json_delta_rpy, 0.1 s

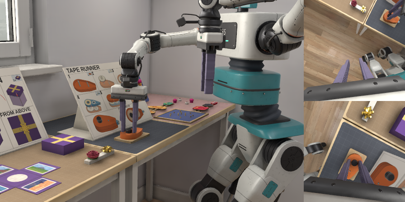R 504 -27 41, 0 0 -100, 88 -47 0, 33. L 340 299 247, 0 0 -100, -20 -98 0, 38. Base. Camera 800 1308 423, -27 -94 -19, -96 27 2

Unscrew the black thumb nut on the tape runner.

{"right": {"rotation": {"roll": 0.0, "pitch": 0.0, "yaw": -12.5}}}
